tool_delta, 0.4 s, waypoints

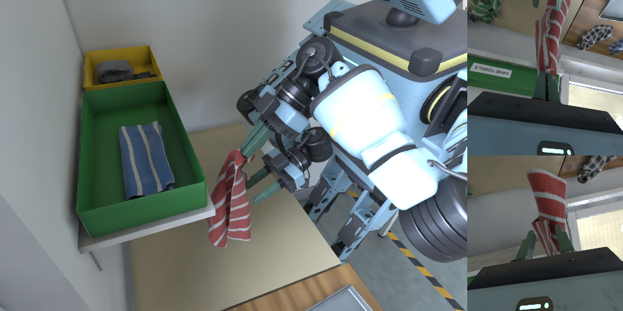R 55 525 475, -80 38 -46, 49 -1 -87, 40. L 34 357 439, -60 77 -23, 36 0 -93, 2. Base. Camera 1553, 1 65 76, 100 -1 0

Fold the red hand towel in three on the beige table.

R499500532500500500497 L500499500500500500498 B500499500
